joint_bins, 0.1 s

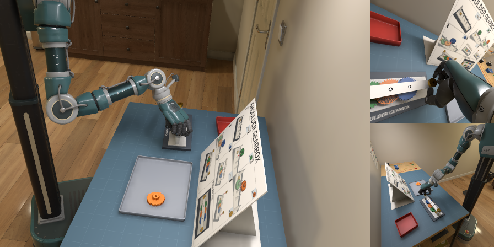R joints -7 23 -1 111 -10 -84 63, 429 -333 64, 1 0 -100, 57 -82 0, 17, tips 17 24 106, 17 69 108, 6 44 74, -10 41 66, -21 39 60. Torso joints 826. Base. Camera 85 -1275 801, 30 77 -57, 94 -32 7

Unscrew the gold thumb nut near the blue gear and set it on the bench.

138 117 131 119 114 111 147 47 128 128 128 128 128 128 128 128 128 128 128 128 128 128 128 128 128 128 128
